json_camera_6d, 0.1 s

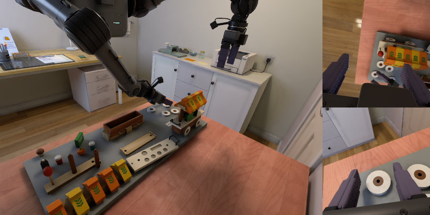R 31 -39 916, 66 25 71, 56 47 -69, 58. L 271 -187 671, -9 86 51, -66 33 -67, 94. Base. Camera 486, 9 -86 -51
{"right": {"position": [0.031, -0.039, 0.916], "rotation": [0.503, -0.847, -0.169, 0.557, 0.468, -0.686], "gripper": 0.058}, "left": {"position": [0.271, -0.187, 0.671], "rotation": [0.742, 0.401, -0.538, -0.664, 0.327, -0.672], "gripper": 0.094}, "base": [0.000, 0.000, 0.000]}

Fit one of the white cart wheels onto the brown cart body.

{"right": {"position": [0.033, -0.027, 0.925], "rotation": [0.504, -0.847, -0.169, 0.556, 0.468, -0.687], "gripper": 0.058}, "left": {"position": [0.271, -0.187, 0.671], "rotation": [0.741, 0.401, -0.538, -0.664, 0.326, -0.672], "gripper": 0.094}, "base": [0.000, 0.000, 0.000]}
